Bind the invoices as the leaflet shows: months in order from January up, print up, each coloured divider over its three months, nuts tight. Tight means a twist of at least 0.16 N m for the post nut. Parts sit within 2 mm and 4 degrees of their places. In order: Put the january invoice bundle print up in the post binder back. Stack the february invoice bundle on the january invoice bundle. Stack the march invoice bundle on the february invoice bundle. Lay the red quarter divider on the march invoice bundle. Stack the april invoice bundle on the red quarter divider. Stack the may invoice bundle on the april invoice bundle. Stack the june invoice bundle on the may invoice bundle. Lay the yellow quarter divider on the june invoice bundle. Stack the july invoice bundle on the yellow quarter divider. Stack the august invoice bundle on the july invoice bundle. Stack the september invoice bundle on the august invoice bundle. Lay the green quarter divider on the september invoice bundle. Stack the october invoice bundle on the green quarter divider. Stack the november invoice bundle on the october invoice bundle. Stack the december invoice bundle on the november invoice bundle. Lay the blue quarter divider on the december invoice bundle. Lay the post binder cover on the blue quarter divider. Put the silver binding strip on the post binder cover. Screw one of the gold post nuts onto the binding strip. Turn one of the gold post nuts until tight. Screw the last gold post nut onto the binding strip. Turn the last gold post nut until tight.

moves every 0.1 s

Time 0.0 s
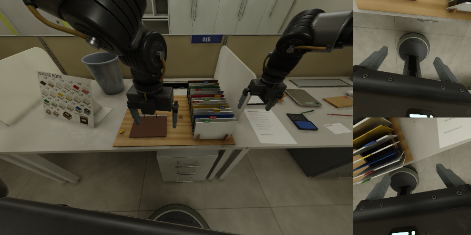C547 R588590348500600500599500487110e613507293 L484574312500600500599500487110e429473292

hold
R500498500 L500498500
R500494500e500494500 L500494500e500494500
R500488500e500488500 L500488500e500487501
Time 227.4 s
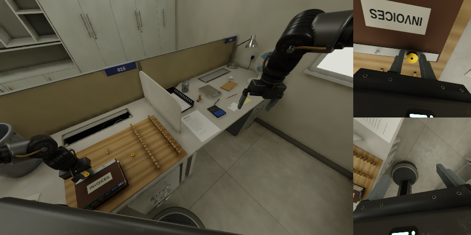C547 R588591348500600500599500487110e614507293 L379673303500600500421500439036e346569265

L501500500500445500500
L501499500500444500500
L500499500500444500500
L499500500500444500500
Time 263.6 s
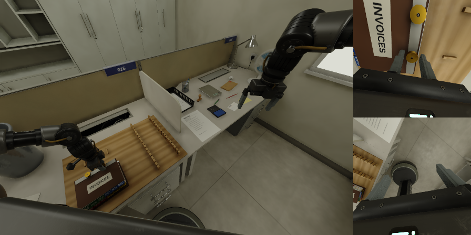C547 R588590348500600500599500487110e613507293 L394672316500600500448500586036e354568286

L500500500500444500500
L500500499500444500500
L500500499500445500500
L500500500500444500500e501500501
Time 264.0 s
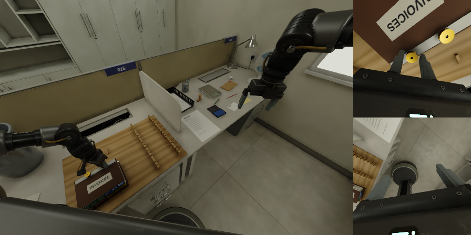C547 R588590348500600500599500487110e614507293 L394672316500600500400500508036e354569285

L500500500500444500500
L501499501500445500500
L500500499500444500500
L500500500500444500500
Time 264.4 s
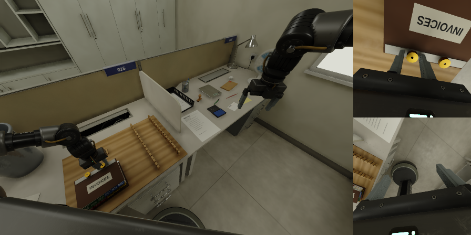C547 R588590348500600500599500487110e613507293 L395672316500600500427500431036e354569285

L500500499500444500500
L500499500500444500500e502500502
L500500500499444500500
L501500501500444500500
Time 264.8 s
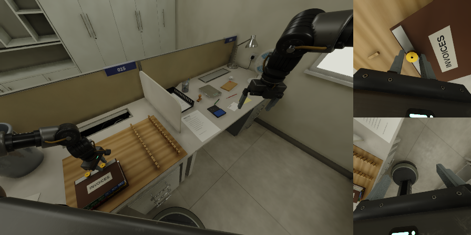C547 R588590348500600500599500487110e613507293 L394672316500600500503500400036e354570285

L500500500500444500500
L500500500500443500500
L500500499500444500500
L500500499500445500500e500498501
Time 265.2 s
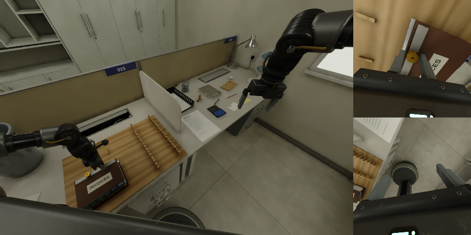C547 R588590348500600500599500487110e614507293 L395673316500600500576500435036e353571284

L500499500500452500464
L501499501500490500500
L501500500499532500500
L500500500500552500500
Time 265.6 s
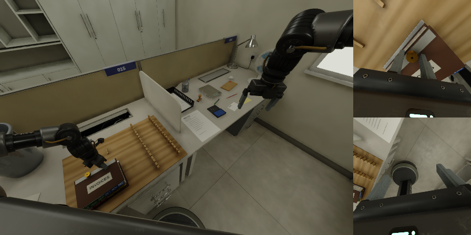C547 R588590348500600500599500487110e613507293 L395672316500600500586500449036e354571284

L499500500500557500500
L500500499500556500500
L500500500500555500500
L500500500500555500500e500496502
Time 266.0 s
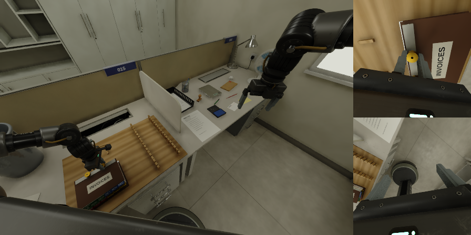C547 R588590348500600500599500487110e613507293 L395672316500600500519500402025e354571284

L500500500500556500500
L500500500500556500500
L500500500500556500500
L500500500500556500500
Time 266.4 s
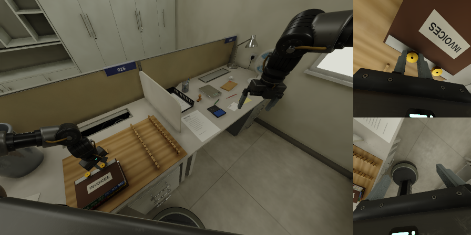C547 R588590348500600500599500487110e613507293 L395673316500600500440500420025e354570285

L500500500500556500500
L500500500500556500500e500496502
L500500500500556500500
L500500500500555500500
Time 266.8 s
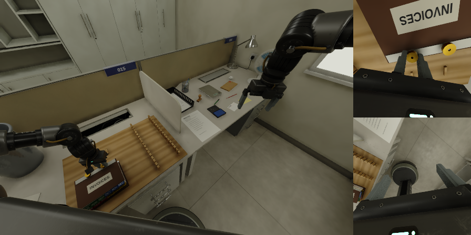C547 R588591348500600500599500487110e613507293 L395673316500600500402500481025e354569286

L500500500500556500500
L500500500500556500500
L500500500500557500500
L500500500500555500500e500496502
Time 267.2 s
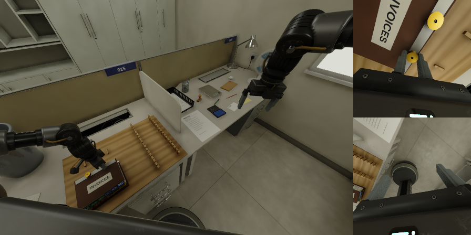C547 R588591348500600500599500487110e613507293 L395673316500600500427500568025e354569286

L500500500500556500500
L500500500500557500500
L499500500500556500500
L499500500500555500500
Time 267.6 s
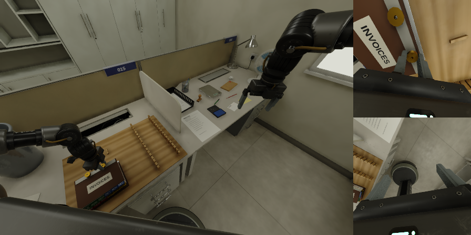C547 R588590348500600500599500487110e613507293 L395673316500600500502500600025e354568286

L499500500500552500500
L500500500499532500500
L500500500499511500500
L500500500500502500500
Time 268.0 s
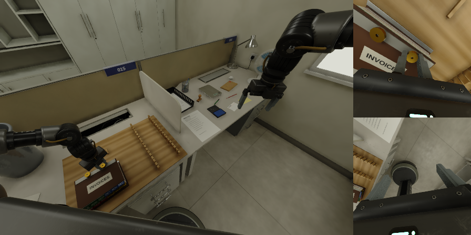C547 R588590348500600500599500487110e613507293 L395673316500600500549500587024e354568287

hold
hold
L500500500500477500511e500496502
L500500500500454500500
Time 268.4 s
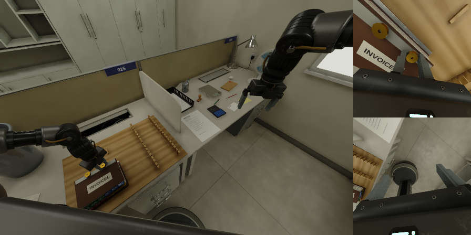C547 R588590348500600500599500487110e613507293 L394673316500600500528500596035e354567287

L500499500500444500500
L500500499500444500500
L500500500500444500500
L500500499500444500500
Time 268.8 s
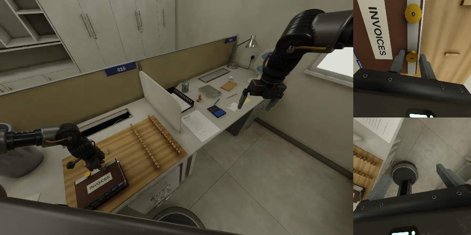C547 R588590348500600500599500487110e613507293 L395673316500600500448500585035e354568286

L500500499500444500500
L500500500500444500500
L500500501500445500500e500499501
L500500500500444500500
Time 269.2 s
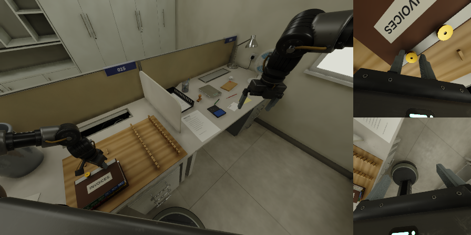C547 R588590348500600500599500487110e614507293 L394673316500600500402500518035e354568286

L501499500500444500500
L500500499500444500500
L500500500500444500500
L500500500500445500500
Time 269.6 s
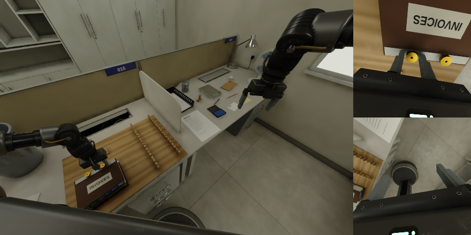C547 R588590348500600500599500487110e613507293 L395672316500600500420501439035e354569285

L500500500500445500500e501500501
L500500500500444500500
L500499500500444500500
L500500499499444500500
